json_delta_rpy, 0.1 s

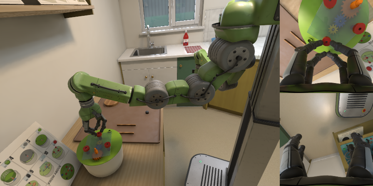R 251 -385 35, 0 0 -100, 0 100 0, 126, tips 18 -74 147, 18 74 147, -18 74 147, -18 -74 147. L 586 463 166, 1 0 -100, 36 93 1, 16, tips 18 16 146, 18 -16 146, -18 -5 147, -18 7 147. Base. Camera 101 813 647, 45 -74 -49, -88 -46 -12

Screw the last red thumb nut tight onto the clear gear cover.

{"right": {"position": {"x": -0.1, "y": -0.3, "z": -0.1}}, "left": {"grip": 0.00, "thumb": {"thumb_x": -0.8, "thumb_y": -1.0, "thumb_z": -0.2}, "index": {"index_x": 0.0, "index_y": 1.1, "index_z": -0.3}, "middle": {"middle_x": 0.0, "middle_y": 1.6, "middle_z": 0.0}, "ring": {"ring_x": 0.0, "ring_y": -2.4, "ring_z": -0.6}}}
